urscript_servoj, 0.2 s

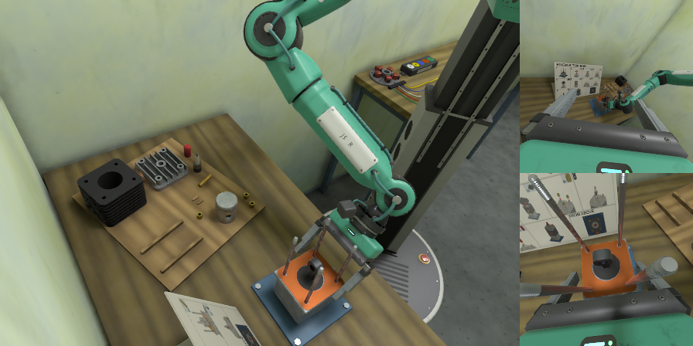R joints 33 40 -87 96 0 -80 -62, 496 -281 111, 51 -41 -76, -62 -78 0, 109. L joints 26 33 -21 113 -88 66 -24, 556 102 521, 18 -92 -34, -91 -29 29, 110. Torso joints 933. Camera 889 -360 754, -68 -12 -72, -29 95 11
servoj([0.5800, 0.6934, -1.5148, 1.6674, -0.0015, -1.3932, -1.0764]) # right
rq_move(3) # right
servoj([0.4568, 0.5838, -0.3621, 1.9637, -1.5359, 1.1517, -0.4173]) # left
rq_move(0) # left
set_torso([0.933])

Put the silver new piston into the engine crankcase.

servoj([0.5800, 0.7034, -1.5127, 1.7203, -0.0007, -1.4361, -1.0783]) # right
